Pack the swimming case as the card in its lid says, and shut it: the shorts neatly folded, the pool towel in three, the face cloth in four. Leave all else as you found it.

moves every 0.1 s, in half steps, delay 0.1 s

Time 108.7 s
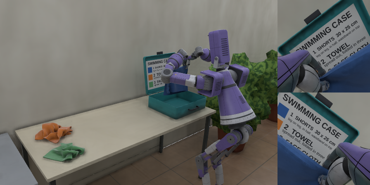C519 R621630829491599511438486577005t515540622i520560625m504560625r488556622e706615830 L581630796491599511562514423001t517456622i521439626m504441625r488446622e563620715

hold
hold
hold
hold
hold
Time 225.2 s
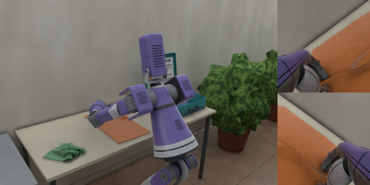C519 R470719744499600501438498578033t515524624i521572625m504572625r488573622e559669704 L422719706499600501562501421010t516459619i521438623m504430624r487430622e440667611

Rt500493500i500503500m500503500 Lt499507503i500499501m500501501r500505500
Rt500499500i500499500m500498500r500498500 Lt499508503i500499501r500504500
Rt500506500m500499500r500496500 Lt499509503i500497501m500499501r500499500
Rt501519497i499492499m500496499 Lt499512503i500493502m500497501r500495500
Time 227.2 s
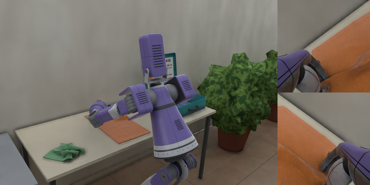C519 R470719744499600501438498578033t515522625i521570626m504570625r488570622e559669704 L422719706499600501562501421009t516461621i521437624m504436624r487437622e440667611

Rt502521494i499489497m500494498r500495500 Lt499510503i500496502r500495500
Rt502517494i499490497m500494498 Lt499507502i500498501m500499501r500498500
Rt501512496i500492498m500495499r500497500 Lt500506501i500499501
Rt501509497i500493498m500496499 Lt500501501i500502501m500502501r500503500
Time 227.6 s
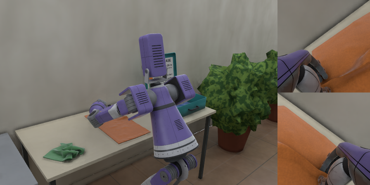C519 R471719744499600501438498578006t516541620i520560623m504564624r488563622e559669704 L422719706499600501562502421020t515469624i521435625m504434625r487433622e439666611

Rt501515494i500490497m500495499r500498500 Lt500496500i500502500m500501500r500505500
Rt501513495m500495499r500498500 Lt501487497i500507498m500503499r500505500
Rt501510497i500491498m500497500r500497500 Lt502479493i499511496m500506498r500505500
Rt500509497r500497500
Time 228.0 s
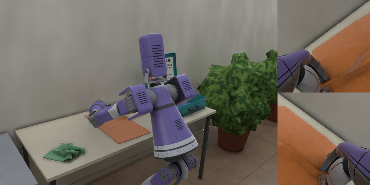C519 R471719744499600501438498578001t517543620i521559624m504559623r488561622e559669704 L422719706499600501562502421014t515466624i521438625m504436625r487438621e439666611

Rt500508497m500498500r500497500 Lt502486494i500508497m500505498
Rt500511496i499489497m500497500r500497500 Lt502484493i500510496m500504498r500501500
Rt500513495i499488496 Lt503479490i500513495m500505498r500501500
Rt501517493i499486495m500496499 Lt503479490i499513495
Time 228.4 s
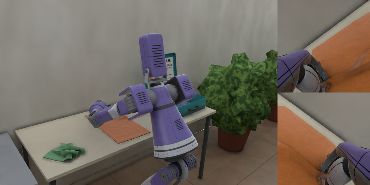C519 R470719744499600501438498578000t517543622i521559625m504557624r488556622e560669704 L422719706499600501562501421001t516458621i521441624m504442623r487441621e440667611

Rt502521490i499483494m501494498r500498500 Lt503478490i499514495r500501500
Rt502522489i499483493 Lm501504499r500502500
Rt502522489i499482493m501494498 Lt503478489i499516494m501505498
Rt502523488m500494497r500499500 Lt503478489r500502500
Rr500499500 Lt503477489m500506498
Ri501481492m500493497
Li499517494r500501500
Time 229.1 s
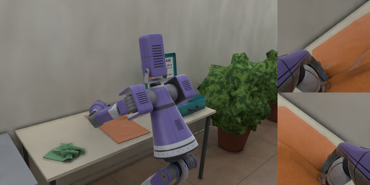C519 R470719744499600501438498578000t516543622i519559625m504556624r488554622e559669704 L422719706499600501562502421000t516457622i521441624m504443624r487444621e439666611

Rt503523488r500499500
Lt503476488m500506497r500501500
Rt501524488 Li499518493m500507497r500501500
hold
Lr500501500
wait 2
R500498500 L500498500
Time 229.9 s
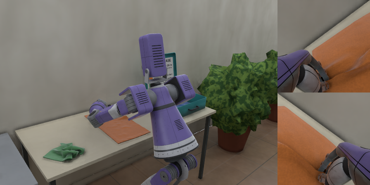C519 R471719744499600501438498578000t518544622i523558625m504555624r488553622e560669704 L422719706499600501562502421000t516457622i522442625m504444624r487446621e439666611

R500492500 L500492500
R499488502r500499500 L500488500t503475487e492490498
R499482502 L500482500
R501472498 L501472498
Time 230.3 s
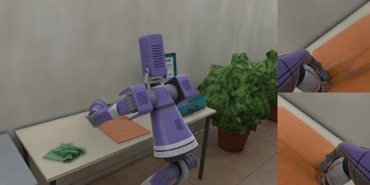C519 R470717744499600501438498578000t518544622i523558625m504555624r488552622e560669705 L422717706499600501562501421000t516457622i522442625m504444624r487446621e439666611

R504462497 L502462496
R505458496e507482513 L503458495i498518493
R503456495e506480514 L505454496
R503456495 L504456497r500501500
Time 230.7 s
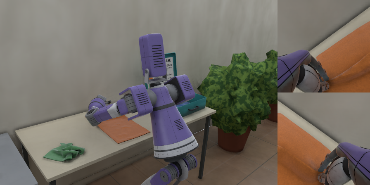C519 R471709743499600501438498578000t518544622i523558625m504555624r488552622e561666707 L423709705499600501562502421000t515457622i521442625m504444624r487446621e437663610

R505456496 L502456496
R503456495 L503456495
R503456495 L505456496
R505456496i496481492 L505458496
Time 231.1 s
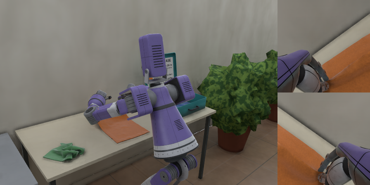C519 R472699742499600501438498578000t518544622i523558625m504555624r488552622e562663709 L423699705499600501562502421000t515457622i520442625m504444623r487447621e435660609

R504458497 L505460496
R504474497 L502474496
Ri500480492 L500490500
hold
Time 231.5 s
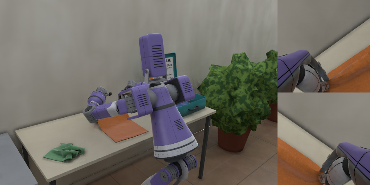C519 R473692741499600501438498578000t516544622i519559625m504555623r488552622e562660710 L424692704499600501562502421000t515457622i520442625m504444623r487447621e433657609

hold
hold
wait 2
R501480498 L502480496e493486496
R505458496502500501500 L505458494502500501500
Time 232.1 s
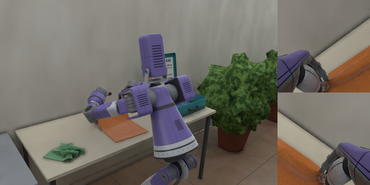C519 R473692741499600501438499578000t517544622i520559626m504555623r488552622e562660710 L424692704499600501562501421000t515457622i520442625m504444623r487447621e433657610

R505448494 L505448494
R505450494 L505450494
R504450493502500501500 L505448496502500501500
R504450493 L505450494
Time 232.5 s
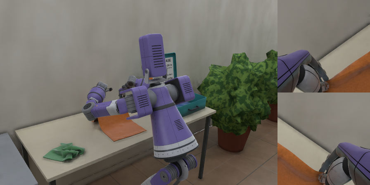C519 R474681740498600502438497578000t517544622i520559626m504555623r488552622e562657712 L425681703498600502562503421000t515457622i520442625m504444623r487447621e431653609

R505450494e499474511 L504452493
R505450496 L504450493
R505452494502500501500 L505450494502500501500
R504448493 L505448494
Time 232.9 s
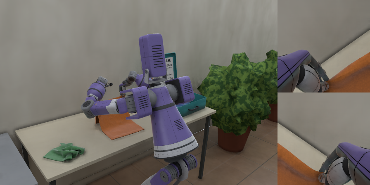C519 R475670739498600503438496578000t517544622i520559626m504555623r488552622e561652714 L426670701498600503562504422000t515457622i520442625m504444623r487447621e430649610

R505448494 L505450494
R506452492500500500500 L506450492e494472504
R507452490504500502500 L507452490501500503500e494472499
R510450489505500503500 L508450488504500505500
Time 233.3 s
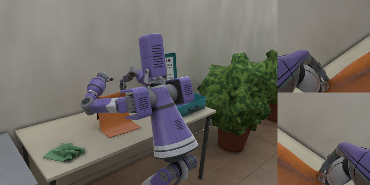C519 R476660737497600504438495578000t517544622i520559626m504555623r488552622e560647715 L427660700497600504562505422000t515457622i520442625m504444624r487447621e429644611

R511448488504500505500 L511450488504500505500
R512452486503500504500 L512452486503500504500t504475487
R511450488504500502500 L511450488505500503500
R509450487505500503500 L511450488505500503500
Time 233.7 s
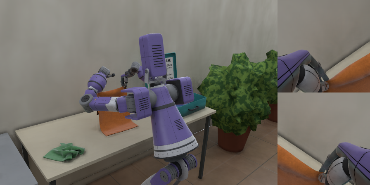C519 R478649735494600508438490578000t517544622i520559626m504555623r488552622e561643716 L430649697494600507562510422000t515457622i520441625m504444624r487447621e428639610

R510450485504500505500 L512450486504500505500
R512450486504500505500 L512448486504500505500i499519492
R511450488505500503500 L512450486503500504500
R509452487504500502500 L509452487504500502500
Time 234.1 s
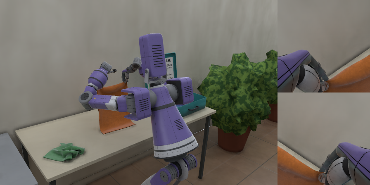C519 R480638732491599512439485578000t517544622i520559626m504555623r488552622e560639717 L432638694491599511561515422000t515457622i519441625m504444624r487447621e427635610

R510450485503500504500e500468504 L509450487505500503500
R512448486504500505500e508460506 L511450488504500505500
R513450488505500503500e512454506 L513450488504500505500e498468499
R510450489505500503500e513450505 L511450488504500505500e495458493
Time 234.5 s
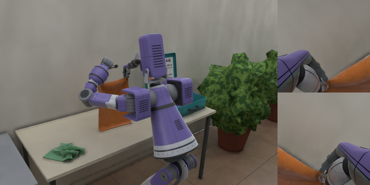C519 R482627729488598515439481577000t517544622i520559626m504555624r488552622e560632718 L434628692488598515561519423000t514457622i519441625m503444624r487447621e427630611

R507450490504500505500e514450503 L506450488504500505500e495454488
R507452490504500505500e515452501 L505450491505500503500e498462495
R506450492504500505500e512452499 L505450494505500503500e503466499
R505452494504500505500e506460496 L505452494504500505500e500466496
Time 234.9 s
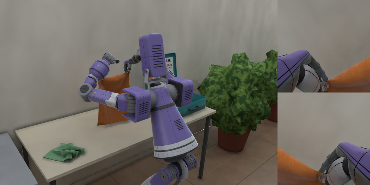C519 R484617727486597518440477576000t517544622i520559626m504555624r488552622e563622718 L435617689486597518560523424000t514457622i519441625m503444624r487447621e426622610

R505450496504500505500e506460496 L505450494504500505500e502458492
R504452493505500503500e509458496 L504450493505500503500e503464495
R505448494507500504500e505460494 L505448494507500504500m501507497e505464498
R505450494504500505500e499472493 L505452494504500505500e503464495
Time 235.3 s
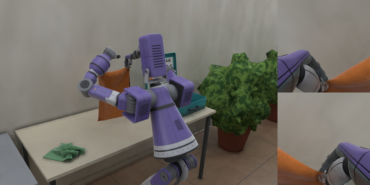C519 R485606726483596522441472575000t517544622i520559626m504555624r488552622e565612718 L436606688483596522560528425000t514457622i519441625m503444624r487447621e427614609

R505450496504500505500e496472494 L505450496504500505500e505460489
R503454495504500505500e496474494 L503452495504500505500e506464492
R504450493506500505500e505466491 L504450493506500505500e508468497
R505450494507500504500e510460489 L506450492507500504500e509472500
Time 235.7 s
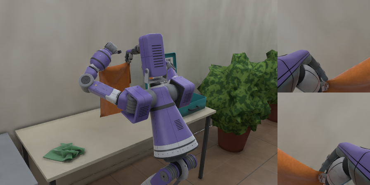C519 R485595725479594525442467574000t517544622i520559626m504555624r488552622e564606716 L437595687479594525559533426000t514457622i519441625m504444624r487447621e428606608

R507450495505500503500m501494497e505464489 L505450494505500503500
R505452494504500505500e500474491 L505454494504500505500
R502472496503500504500e496484494 L504472497
hold
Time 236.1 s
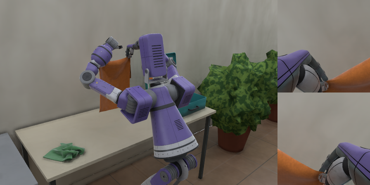C519 R487585724477593529443463573000t517544622i520559626m504555624r488552622e565599714 L438585686477593529558537427000t514456622i519441625m504444624r487447621e430600608

hold
hold
R500500500
hold
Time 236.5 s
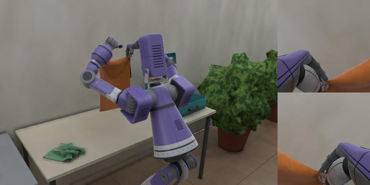C519 R486585724477593529443463573000t517544622i520559626m504555624r488552622e565598714 L438585686477593529558537427000t514456622i519441625m504444624r487447621e431599608

hold
hold
hold
hold
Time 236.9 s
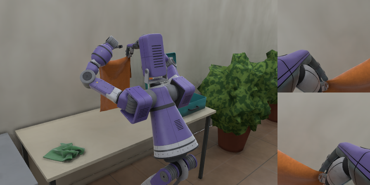C519 R487585724477593529443463573000t517544622i520559626m504555624r488552622e565598714 L438585686477593529558537427000t514456622i519441625m504444624r487447621e431599608

hold
hold
hold
hold
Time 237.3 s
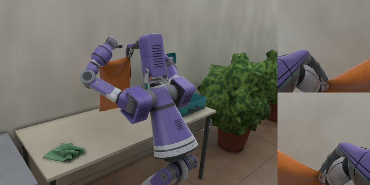C519 R487585724477593529443463573000t517544622i520559626m504555624r488552622e565598714 L438585686477593529558537427000t514456622i519441625m504444624r487447621e431599608

hold
hold
hold
hold
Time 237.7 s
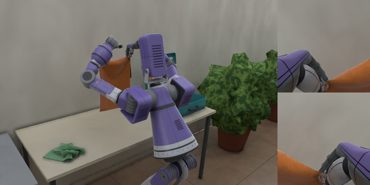C519 R487585724477593529443463573000t517544622i520559626m504555624r488552622e565598714 L438585686477593529558537427000t514456622i519441625m504444624r487447621e431599608

hold
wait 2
B500499500
B500496500
B500494500
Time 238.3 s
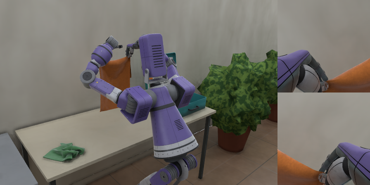C519 R487585724477593529443463573000t517544622i520559626m504555624r488552622e565598714 L438585686477593529558537427000t514456622i519441625m504444624r487447621e431599608

B499492500
B499490500
B500488500
B500487500
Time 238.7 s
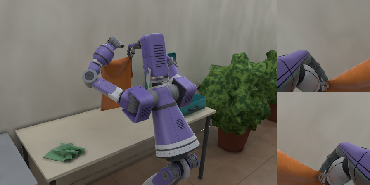C519 R490585726477593529443463573000t517544622i520559626m504555624r488552622e568598716 L442585688477593529558537427000t514456622i519441625m504444624r487447621e433599610

B500485500
B500482500
B500480500
B500479499
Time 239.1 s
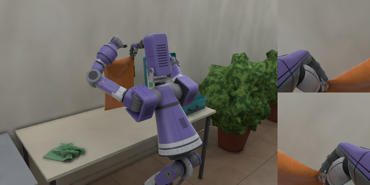C519 R495585730477593529443463573000t517544622i520559626m504555624r488552622e573598720 L447585693477593529558537427000t514456622i519441625m504444624r487447621e438599614

B500477499
B500475500
B500474500
B499472500
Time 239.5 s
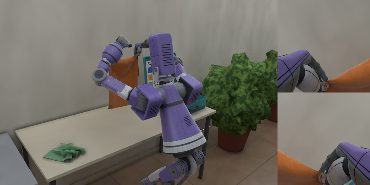C519 R503585737477593529443463573000t517544622i520559626m504555624r488552622e581598726 L455585699477593529557537427000t514456622i519441625m504444624r487447621e446599620

B499471500
B500469500
B500468499
B500467499
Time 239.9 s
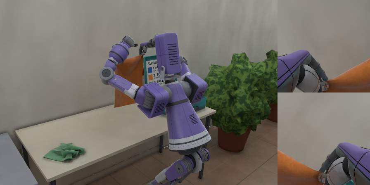C519 R514585745477593529443462573000t517544622i520559626m504555624r488552622e591598734 L465585707477593529557537427000t514456622i519441625m504444624r487447621e456599628

B500465500
B500464500
B499463500
B499463499
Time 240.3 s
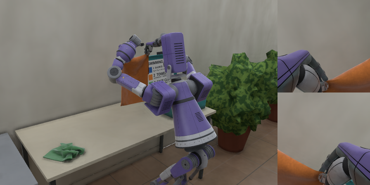C519 R526585754477593529443463573000t517544622i520559626m504555624r488552622e603598743 L477585717477593529557537427000t514456622i519441625m504444624r487447621e468599637

B500462499
B500461500
B500461500
B500460500
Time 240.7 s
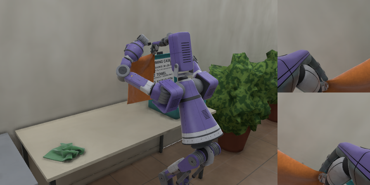C519 R539585765477593529443463573000t517544622i520559626m504555624r488552622e616598753 L490585727477593529557537427000t514456622i519441625m504444624r487447621e481599648

B499460499
B499459500
B500459500
B500458500
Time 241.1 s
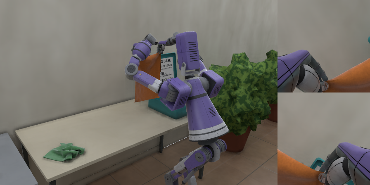C519 R553585775477593529443463573000t517544622i520559626m504555624r488552622e630598763 L504585738477593529557537427000t514456622i519441625m504444624r487447621e494599658

B500459499
B499459499
B499459500
B500460500
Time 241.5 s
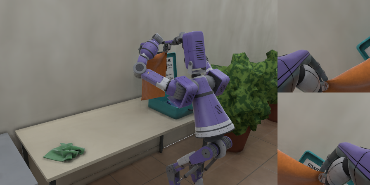C519 R567585786477593529443463573000t517544622i520559626m504555624r488552622e644598775 L519585749477593529557537427000t514456622i519441625m504444624r487447621e509599670

B500460500
B500461499
B500461499
B499462499
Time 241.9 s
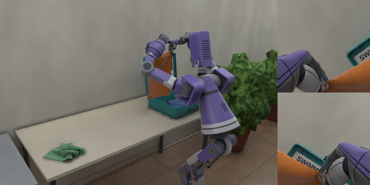C519 R581585797477593529443463573000t517544622i520559626m504555624r488552622e658598785 L532585760477593529557537427000t514456622i519441625m504444624r487447621e522599680

B499463500
B500463500
B500464500
B500466500
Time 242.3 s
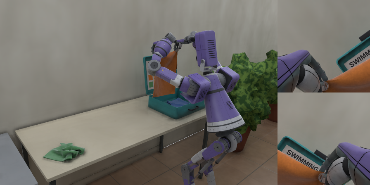C519 R593585807477593530443463573000t517544622i520559626m504555624r488552622e670598795 L545585770477593529557537427000t514456622i519441625m504444624r487447621e535599690

B500468500
B500469499
B499470499
B499472500
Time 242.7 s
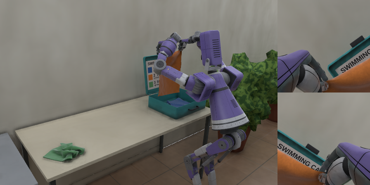C519 R605585816477593530443463573000t517544622i520559626m504555624r488552622e682598804 L556585778477593529557537427000t514456622i519441625m504444624r487447621e546599699

B500473500
B500474500
B500476500
B500478500
